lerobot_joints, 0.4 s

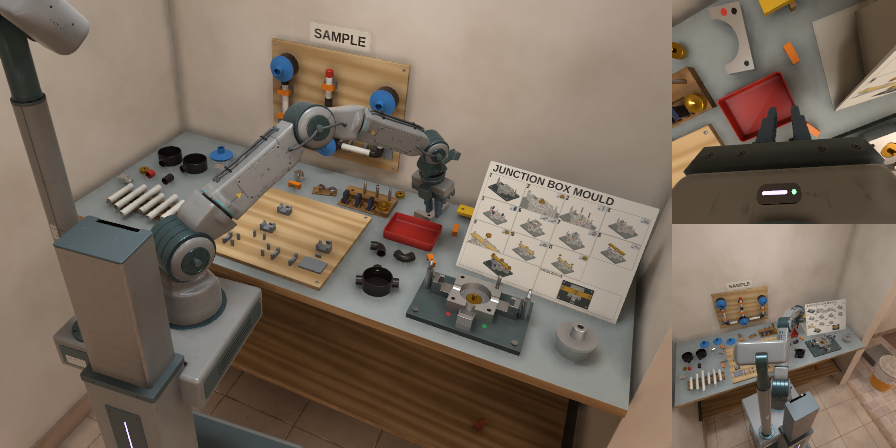R joints 30 55 -21 63 25 53 -28, 612 -450 967, 21 -12 -97, -44 -90 1, 20. Torso joints 557. Base. Camera -752 -588 1868, 78 24 -58, 32 -95 4
{"j1.pos": 29.8, "j2.pos": 55.0, "j3.pos": -20.8, "j4.pos": 62.6, "j5.pos": 25.1, "j6.pos": 52.5, "j7.pos": -27.7, "grip.pos": 18, "t1.pos": 557.0, "forward.pos": 0.0, "left.pos": 0.0, "turn_left.pos": 0.0}

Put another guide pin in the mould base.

{"j1.pos": 22.1, "j2.pos": 57.9, "j3.pos": -18.4, "j4.pos": 58.5, "j5.pos": 24.0, "j6.pos": 53.1, "j7.pos": -28.2, "grip.pos": 21, "t1.pos": 557.0, "forward.pos": 0.0, "left.pos": 0.0, "turn_left.pos": 0.0}
